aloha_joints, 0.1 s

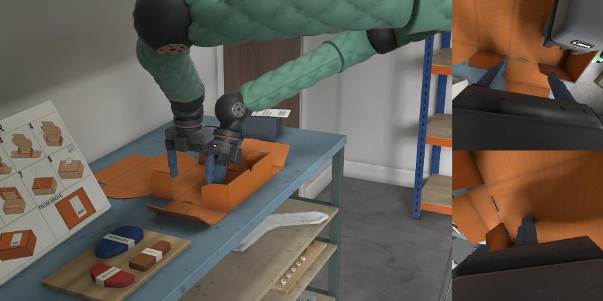R joints 67 9 -98 78 85 -53 53, 728 244 16, -10 42 -90, 21 -88 -43, 0. L joints 89 51 -119 101 83 -61 -24, 736 324 78, -1 0 -100, -97 -24 1, 90. Torso joints 857. Base. Camera -385 1430 724, 63 -69 -35, -75 -67 -2
[1.552, 0.890, -2.080, 1.765, 1.452, -1.061, -0.425, 0.81, 1.177, 0.160, -1.710, 1.360, 1.482, -0.927, 0.921, 0.00, 0.857, 0.000, 0.000, 0.000]

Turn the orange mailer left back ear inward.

[1.565, 0.913, -2.079, 1.805, 1.426, -1.067, -0.400, 0.82, 1.173, 0.156, -1.716, 1.354, 1.481, -0.929, 0.920, 0.00, 0.856, 0.000, 0.000, 0.000]
